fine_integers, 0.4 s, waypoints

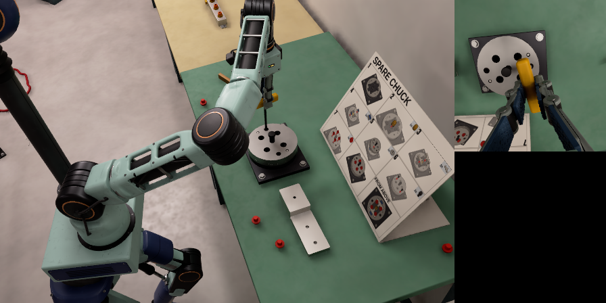R 481 313 182, 0 1 -100, -38 93 1, 17. Base. Camera 416 -611 1015, -5 66 -75, 99 -6 -12
48145,31268,18227,6042,-30819,-198,1707,0,0,0

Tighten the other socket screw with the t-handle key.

48094,31350,18218,7297,-30586,-234,0,-4,6,1
